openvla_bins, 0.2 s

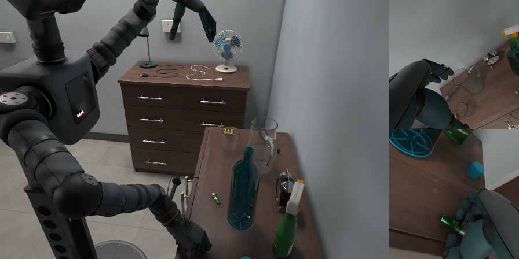R -7 358 794, 0 85 52, 92 20 -32, 14, tips 17 26 106, 17 67 107, 6 43 74, -10 40 66, -21 39 60. L -9 -275 793, 0 85 52, -99 -8 13, 96, tips 15 12 123, 21 -106 124, 4 -106 125, -13 -107 122, -28 -104 102. Camera 715, 0 -85 -52

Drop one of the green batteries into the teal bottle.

128 128 128 128 128 128 23 129 132 128 129 124 127 128 128 128 128 128 128 128 128 128 128 128 128 128 128 128 255 128 128 128 128 128 128 128 128 128 128 128 128 128 128 128
